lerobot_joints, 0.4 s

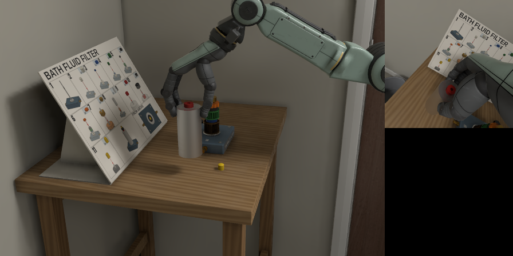R joints 1 18 102 -2 -83 16, 689 8 164, 3 14 -99, 97 -26 -1, 49, tips 19 23 148, 28 91 150, 5 91 150, -16 86 145. Torso joints 770. Base. Camera 659 1023 522, 2 -93 -37, -100 -1 -2
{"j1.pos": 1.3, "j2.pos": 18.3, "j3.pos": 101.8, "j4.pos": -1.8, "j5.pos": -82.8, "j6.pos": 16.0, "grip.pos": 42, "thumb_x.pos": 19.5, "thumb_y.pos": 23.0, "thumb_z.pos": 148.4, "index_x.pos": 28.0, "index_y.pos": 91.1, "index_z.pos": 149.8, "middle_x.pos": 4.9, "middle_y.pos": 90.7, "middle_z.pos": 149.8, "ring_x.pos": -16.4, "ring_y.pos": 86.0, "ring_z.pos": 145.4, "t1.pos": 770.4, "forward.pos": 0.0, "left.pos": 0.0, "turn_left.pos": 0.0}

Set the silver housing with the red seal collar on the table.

{"j1.pos": -1.0, "j2.pos": 16.4, "j3.pos": 95.7, "j4.pos": -2.7, "j5.pos": -74.2, "j6.pos": 18.1, "grip.pos": 31, "thumb_x.pos": 19.5, "thumb_y.pos": 24.9, "thumb_z.pos": 148.4, "index_x.pos": 28.0, "index_y.pos": 90.1, "index_z.pos": 149.8, "middle_x.pos": 4.9, "middle_y.pos": 89.7, "middle_z.pos": 149.8, "ring_x.pos": -16.4, "ring_y.pos": 86.0, "ring_z.pos": 145.4, "t1.pos": 770.5, "forward.pos": -0.1, "left.pos": 0.0, "turn_left.pos": 0.0}
